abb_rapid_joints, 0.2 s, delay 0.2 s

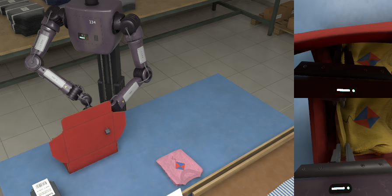R joints 45 17 -108 86 -16 -43 76, 355 72 41, 33 31 -89, 77 -64 6, 12. L joints 3 17 -23 83 -33 -71 95, 434 168 40, 12 6 -99, 62 -78 3, 7. Torso joints 930. Base. Camera 1625 780 1350, -77 -23 -60, -28 96 -1
T_ROB_R: MoveAbsJ [45.0,17.4,-107.6,85.8,-16.3,-42.8,76.2], vmax, fine, tool0;
T_ROB_R: g_MoveTo 11.5;
T_ROB_L: MoveAbsJ [2.9,16.7,-23.5,83.1,-33.4,-71.0,95.2], vmax, fine, tool0;
T_ROB_L: g_MoveTo 7.4;
Set_torso [929.7];
Set_base [0.0,0.0,0.0];

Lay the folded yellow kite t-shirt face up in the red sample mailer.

T_ROB_R: MoveAbsJ [44.7,17.3,-107.4,86.0,-16.5,-42.8,76.3], vmax, fine, tool0;
T_ROB_R: g_MoveTo 26.2;
T_ROB_L: MoveAbsJ [2.5,16.8,-23.2,83.6,-33.7,-71.5,95.2], vmax, fine, tool0;
T_ROB_L: g_MoveTo 19.4;
Set_base [-0.1,0.1,0.0];
